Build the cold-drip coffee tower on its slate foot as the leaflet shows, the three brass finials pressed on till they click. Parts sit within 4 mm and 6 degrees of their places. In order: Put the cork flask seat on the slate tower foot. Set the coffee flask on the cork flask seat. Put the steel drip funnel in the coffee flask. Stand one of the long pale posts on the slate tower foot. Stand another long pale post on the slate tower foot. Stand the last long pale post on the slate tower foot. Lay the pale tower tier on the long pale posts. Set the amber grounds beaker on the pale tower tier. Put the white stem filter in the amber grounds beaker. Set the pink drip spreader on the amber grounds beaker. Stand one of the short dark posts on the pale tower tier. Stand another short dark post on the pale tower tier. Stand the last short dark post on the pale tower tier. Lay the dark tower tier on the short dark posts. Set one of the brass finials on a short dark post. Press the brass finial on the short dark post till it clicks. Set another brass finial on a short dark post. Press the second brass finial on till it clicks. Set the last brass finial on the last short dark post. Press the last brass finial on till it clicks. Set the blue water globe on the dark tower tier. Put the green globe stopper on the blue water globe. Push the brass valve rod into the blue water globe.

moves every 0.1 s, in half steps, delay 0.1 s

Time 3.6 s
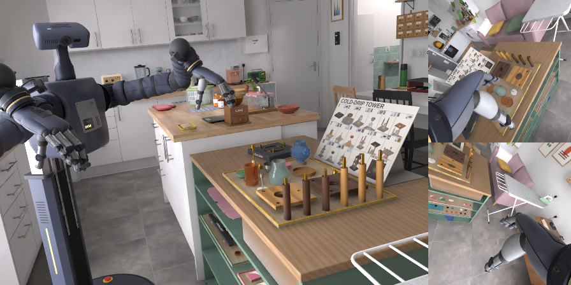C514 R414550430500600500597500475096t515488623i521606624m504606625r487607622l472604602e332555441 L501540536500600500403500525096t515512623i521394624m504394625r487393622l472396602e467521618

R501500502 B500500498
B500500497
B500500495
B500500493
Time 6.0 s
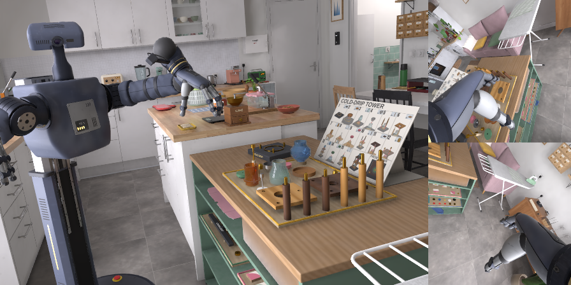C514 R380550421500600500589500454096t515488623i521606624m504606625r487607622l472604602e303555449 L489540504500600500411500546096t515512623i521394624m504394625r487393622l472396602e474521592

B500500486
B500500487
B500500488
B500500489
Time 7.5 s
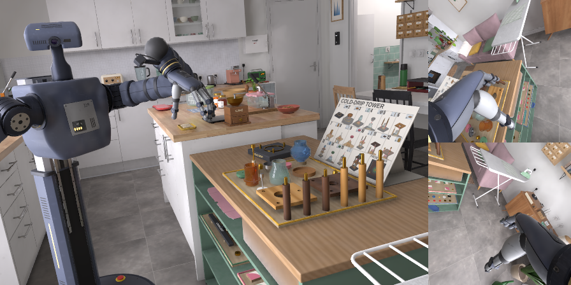C514 R368550419500600500585500447096t515488623i521606624m504606625r487607622l472604602e293555454 L483540494500600500415500553096t515512623i521394624m504394625r487393622l472396602e475521582

hold
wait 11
B502500500
B509500499
B519500497
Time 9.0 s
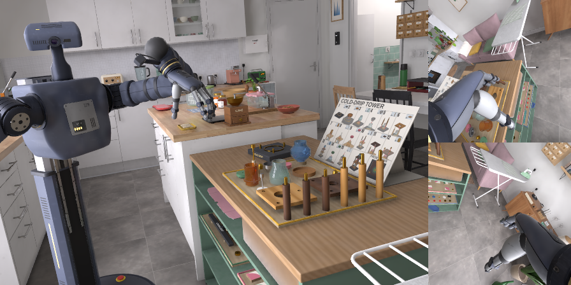C514 R368549419500600500585500447096t515488623i521606624m504606625r487607622l472604602e293555454 L483540494500600500415500553096t515512623i521394624m504394625r487393622l472396602e475521582

B529500496
B539500494
B548500493
B555500492
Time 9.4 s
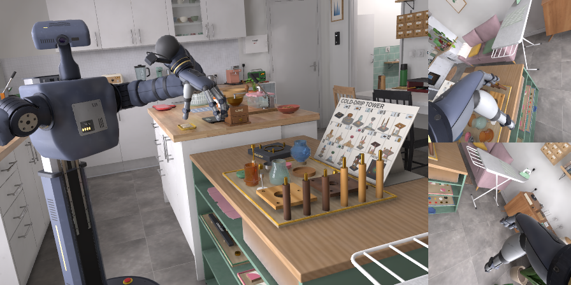C514 R378549412500600500584500446096t515488623i521606624m504606625r487607622l472604602e302555448 L494540485500600500416500554096t515512623i521394624m504394625r487393622l472396602e486521574

B560499491
B564499490
B567499491
B568500492
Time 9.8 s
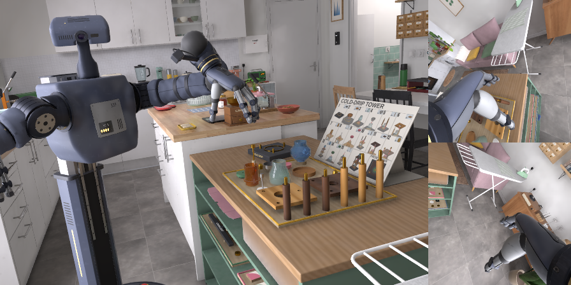C514 R396549396500600500583500444096t515488623i521606624m504606625r487607622l472604602e320555436 L514540466500600500417500556096t515512623i521394624m504394625r487393622l472396602e507521557

B567499491
B564499491
B559499492
B553500494
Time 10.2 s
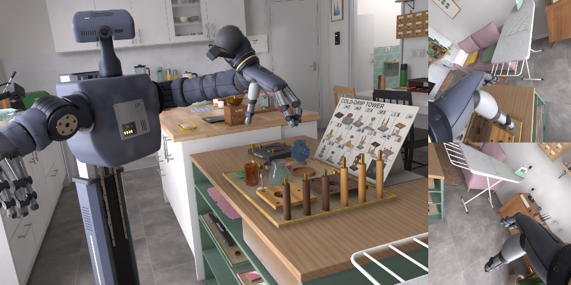C514 R416550380500600500581500441096t515488623i521606624m504606625r487607622l472604602e341555421 L536540446500600500419500559096t515512623i521394624m504394625r487393622l472396602e531521537

B546500494
B538500495
B528500496
B517500497
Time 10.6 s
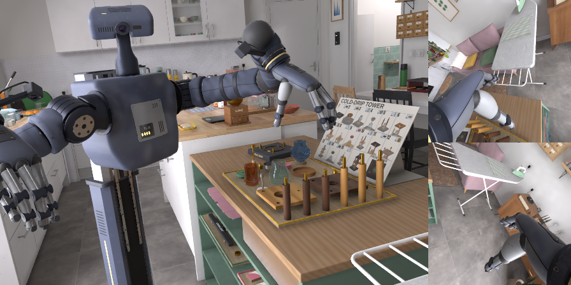C514 R428550368500600500580500440096t515488623i521606624m504606625r487607622l472604602e355555410 L550540433500600500420499560096t515512623i521394624m504394625r487393622l472396602e547521523

B507500500
B501500509
B499500524
R503498503 L503500503 B499500540
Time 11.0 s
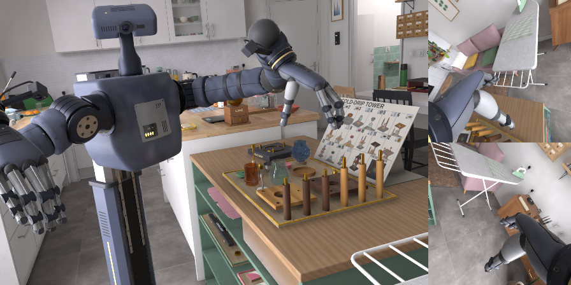C514 R432550367500600500581500441096t515488623i521606624m504606625r487607622l472604602e359554407 L552540433500600500419500559096t515512623i521394624m504394625r487393622l472396602e551521520

R508500501 L507502502 B500500554
L507502505 B500500564
B500500568
R500498503 B500500567
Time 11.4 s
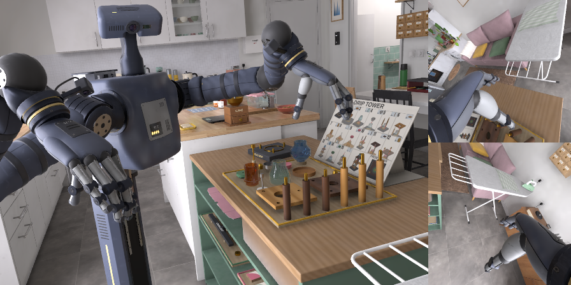C514 R459550369500600500590500456096t515488623i521606624m504606625r487607622l472604602e377554398 L567540456500600500410500544096t515512623i521394624m504394625r487393622l472396602e550521539

B500500561
B500500551
B500500537
R496500498 L497500497 B500500521
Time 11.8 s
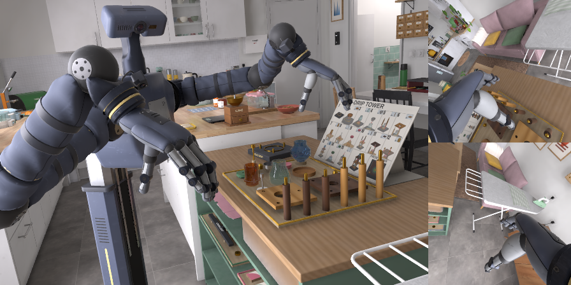C514 R485549377500600500596500472096t515488623i521606624m504606625r487607622l472604602e401554390 L576540480500600500404500528096t515512623i521394624m504394625r487393622l472396602e545521561

hold
R495500497 L498498494
hold
L500500500
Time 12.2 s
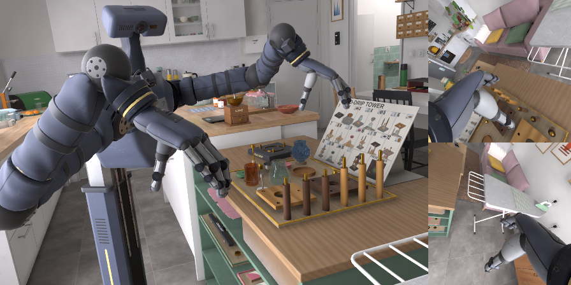C514 R488550378500600500597500474096t515488623i521606624m504606625r487607622l472604602e406554389 L576540483500600500403500526096t515512623i521394624m504394625r487393622l472396602e544521565

hold
hold
hold
hold
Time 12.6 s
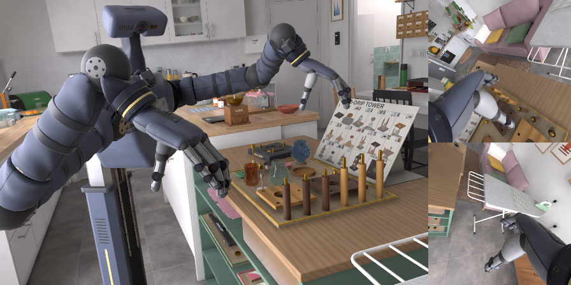C514 R488549378500600500597500474096t515488623i521606624m504606625r487607622l472604602e406555390 L577540483500600500403500526096t515512623i521394624m504394625r487393622l472396602e544521565

hold
Li501500500r500507501l500501501
Li502500500m501500500r500533498l502518507
Li502500500m502500500r502561474l505549500
Lr502554453l507562474
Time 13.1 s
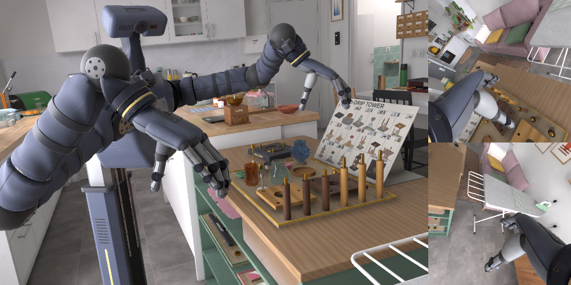C514 R488549378500600500597500474096t515488623i521606624m504606625r487607622l472604602e406555390 L577540483500600500403500526096t515512623i522395624m504394625r487405623l472400605e544521565

Lr504530452l505543454
Lr502505472
Lr500501489l501500480
Lr500500495
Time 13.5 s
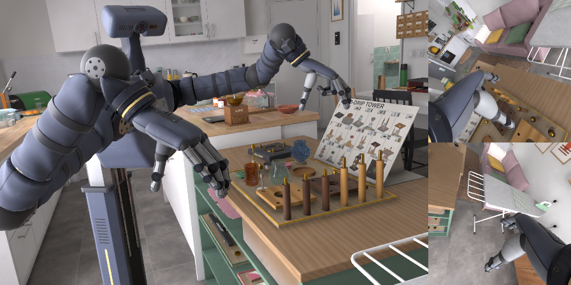C514 R488550378500600500597500474096t515488623i521606624m504606625r487607622l472604602e406555390 L576540483500600500403500526096t515512623i523394624m506394625r490460571l478462567e544521565

L500496503l501500496
L501488507
L501486520l500500499
L504496541
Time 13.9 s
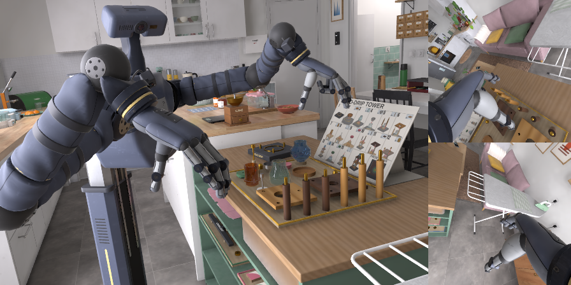C514 R488550378500600500597500474096t515488623i521606624m504606625r487607622l472604602e406555390 L577539483500600500403500526096t515512623i523394624m506394625r490460566l479461560e544520565

L507514564500498500500
L509532582500496500500
L508546587500494500500
L508554587500492500500
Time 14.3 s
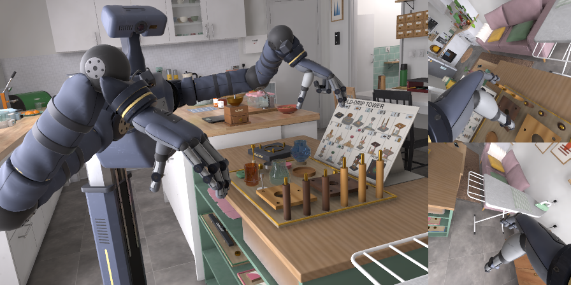C514 R488550378500600500597500474096t515488623i521606624m504606625r487607622l472604602e406555390 L578541496500600500403500525096t515512623i523394624m506394625r490460566l479461559e544524577

L507556586501492502500e487532587
L507558583501492502500
L507560583500492500500
L508562584500492500500
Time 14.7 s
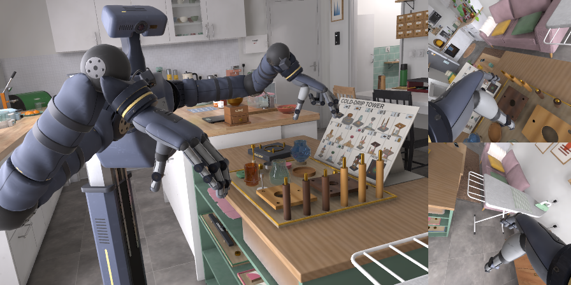C514 R488549378500600500597500474096t515488623i521606624m504606625r487607622l472604602e406554390 L579553515500600500402500519096t515512623i523394624m506394625r490460566l479461559e541532595

L508562584501492502500
L507562583501490502500
L507562580500490500500
L507562580500490500500e457516567
